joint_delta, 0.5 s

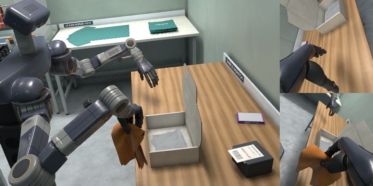R joints 74 84 -66 103 119 -84 -42, 398 -225 267, 2 9 -100, 25 96 9, 0, tips 17 35 125, 21 51 126, 8 49 126, -13 47 121, -28 49 110. L joints 74 65 -62 76 89 -87 -72, 491 409 138, 16 8 -98, -45 89 0, 96, tips 15 12 123, 21 -104 125, 4 -106 125, -13 -107 122, -28 -104 102. Torso joints 557. Base. Camera 472 -1081 860, -2 88 -47, 99 -3 -10

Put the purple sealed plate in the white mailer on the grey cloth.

R495501498497498502502500t503537482i497477489m497489494r500500500l500500500 L496501500493500501497500t500500500i500498500m500500499r500500500l500500500 B518530459
